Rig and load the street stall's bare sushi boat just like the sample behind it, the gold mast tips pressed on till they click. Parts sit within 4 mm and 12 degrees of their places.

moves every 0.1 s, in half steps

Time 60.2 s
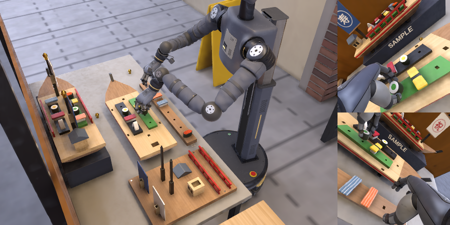C542 R473779625500600500412500452068t515505625i524588626m507588625r490540566l479539560e529753707 L466774560500600500587500549029t515476624i524432625m506431625r490458556l478458551e547742520

hold
L500502500
L502506501
L503510502
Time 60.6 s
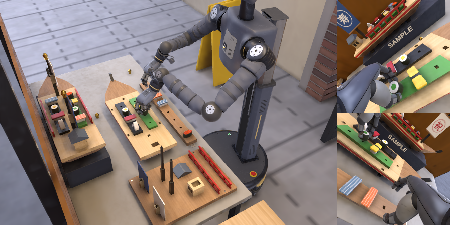C542 R473779625500600500412500452068t515505625i524588626m507588625r490540566l479539560e529753707 L466775560500600500587500549029t515476625i524432626m506431625r490457556l478458551e548743520

L500510503
L499510502
L500512500
L503512500
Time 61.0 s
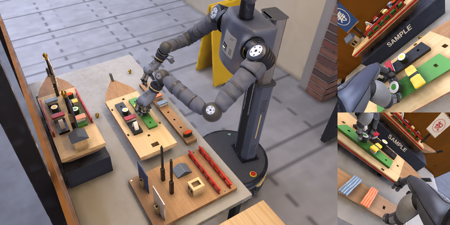C542 R473779625500600500412500452068t515505625i524588626m507588625r490540566l479539560e529753707 L466777561500600500587500549029t515476625i524432626m506431625r490457556l478458551e548744520

L503512500
L500508500
L500504500
hold
L500502500
hold
